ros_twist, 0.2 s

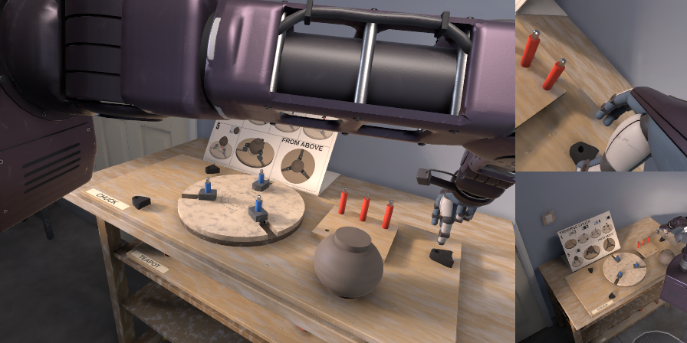R 385 -577 921, 0 1 -100, 98 -22 0, 53, tips 13 7 104, 20 72 105, 5 72 105, -8 34 55, -18 33 50. Base. Camera -180 -327 1239, 90 18 -40, 21 -98 5

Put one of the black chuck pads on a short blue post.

twist: {linear: {x: -0.008, y: -0.054, z: -0.028}, angular: {x: -0.01, y: 0.00, z: -0.06}}
gripper: {position: 0.053}
thumb: {thumb_x: 0.000, thumb_y: 0.000, thumb_z: 0.000}
index: {index_x: 0.000, index_y: 0.000, index_z: 0.000}
middle: {middle_x: 0.000, middle_y: 0.000, middle_z: 0.000}
ring: {ring_x: 0.000, ring_y: 0.000, ring_z: 0.000}
little: {little_x: 0.000, little_y: 0.000, little_z: 0.000}
cmd_vel: {linear: {x: 0.000, y: 0.000}, angular: {z: 0.00}}
